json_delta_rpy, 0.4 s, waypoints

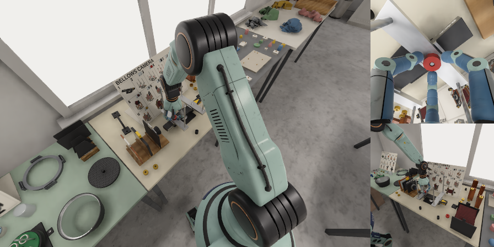R 520 -3 84, 1 0 -100, 80 60 0, 34, tips 0 -25 147, 22 13 147, -21 12 146. Base. Camera 33 177 771, 50 -26 -83, -46 -89 0

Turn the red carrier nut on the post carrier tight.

{"arm": {"position": {"x": -0.1, "y": 0.2, "z": -0.2}, "rotation": {"roll": 0.1, "pitch": 0.0, "yaw": 17.9}, "thumb": {"thumb_x": 0.0, "thumb_y": 0.7, "thumb_z": 0.0}, "index": {"index_x": 0.5, "index_y": -0.3, "index_z": 0.1}, "middle": {"middle_x": 0.0, "middle_y": 0.3, "middle_z": 0.0}}}
